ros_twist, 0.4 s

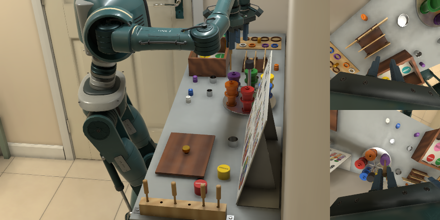R 452 -31 224, 0 1 -100, -37 93 1, 12. L 520 206 141, 0 0 -100, -83 -55 0, 29. Base. Camera 285 -1763 1009, -5 86 -52, 100 1 -8

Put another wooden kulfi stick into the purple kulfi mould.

right_twist: {linear: {x: 0.018, y: 0.005, z: -0.011}, angular: {x: 0.00, y: 0.00, z: 0.00}}
right_gripper: {position: 0.000}
left_twist: {linear: {x: 0.000, y: 0.000, z: 0.000}, angular: {x: 0.00, y: 0.00, z: 0.00}}
left_gripper: {position: 0.029}
cmd_vel: {linear: {x: 0.000, y: 0.000}, angular: {z: 0.000}}
